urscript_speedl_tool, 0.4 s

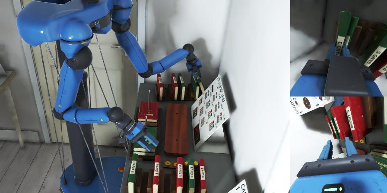R 50 990 1039, 76 58 -28, -54 82 21, 42. L 377 1060 1796, 38 92 3, -92 38 -6, 22. Base. Camera 1209, 1 57 82, 100 -2 0

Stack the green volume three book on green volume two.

speedl(in_tool([0.000, 0.000, 0.000, 0.00, 0.00, 0.00]), a=5) # right
rq_move(142) # right
speedl(in_tool([0.000, -0.009, -0.018, 0.00, 0.00, 0.00]), a=5) # left
rq_move(255) # left
set_base([0.000, 0.000, 0.000])
